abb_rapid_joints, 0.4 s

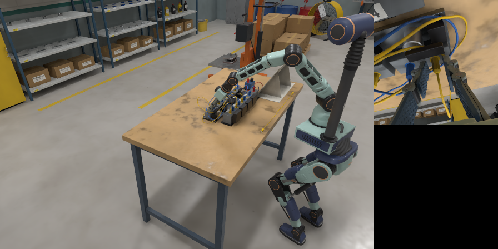R joints -54 39 -22 90 6 25 17, 596 378 80, 49 15 -86, -30 95 0, 29. Torso joints 278. Base. Camera -559 1472 944, 67 -51 -53, -62 -79 -2
MoveAbsJ [-53.5,38.5,-22.2,89.9,6.1,24.6,17.2], vmax, fine, tool0;
g_MoveTo 29.1;
Set_torso [278.4];
Set_base [0.0,0.0,0.0];

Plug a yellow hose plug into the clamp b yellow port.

MoveAbsJ [-54.7,34.5,-23.4,88.6,4.7,31.0,17.6], vmax, fine, tool0;
Set_base [-0.1,0.1,0.0];
